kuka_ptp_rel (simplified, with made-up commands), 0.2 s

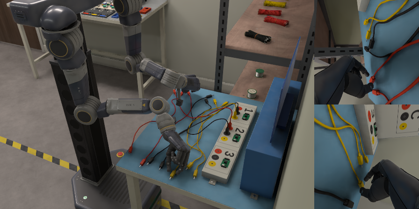R joints -17 9 2 87 -47 -68 7, 509 -255 22, 0 -67 -74, 100 -1 0, 8, tips 15 30 125, 15 63 126, 6 43 74, -10 40 66, -21 39 59. L joints -16 6 -14 91 -52 -108 39, 368 232 23, -39 54 -74, -81 -58 1, 9, tips 15 -30 124, 15 -64 126, 6 -44 74, -10 -40 66, -21 -39 60. Torso joints 613. Base. Camera 850 -964 896, -39 70 -59, 89 45 -5

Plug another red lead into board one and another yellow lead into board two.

R: PTP_REL {A1 0.03, A2 -0.29, A3 -0.05, A4 -1.21, A5 -0.46, A6 1.00, A7 1.22}
R: GRIP(7.7)
L: PTP_REL {A1 0.01, A2 -0.32, A3 0.04, A4 -1.25, A5 0.29, A6 1.00, A7 1.25}
L: GRIP(9.0)
